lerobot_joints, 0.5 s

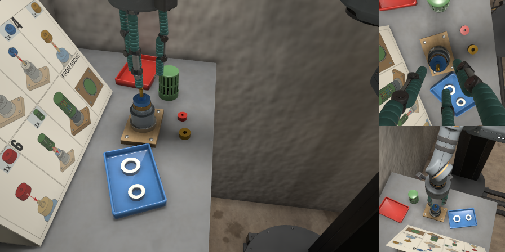R joints 31 -26 35 108 -11 43 -134, 552 -118 163, -1 0 -100, -89 -45 1, 52. Torso joints 851. Base. Camera 438 352 485, 2 -71 -70, -99 -9 7
{"j1.pos": 31.5, "j2.pos": -25.8, "j3.pos": 34.8, "j4.pos": 108.3, "j5.pos": -11.2, "j6.pos": 43.3, "j7.pos": -133.6, "grip.pos": 40, "t1.pos": 850.7, "forward.pos": 0.0, "left.pos": 0.0, "turn_left.pos": 0.0}

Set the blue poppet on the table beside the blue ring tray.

{"j1.pos": 31.5, "j2.pos": -25.8, "j3.pos": 43.3, "j4.pos": 107.7, "j5.pos": -8.7, "j6.pos": 33.5, "j7.pos": -130.7, "grip.pos": 40, "t1.pos": 850.8, "forward.pos": 0.1, "left.pos": 0.1, "turn_left.pos": 0.0}
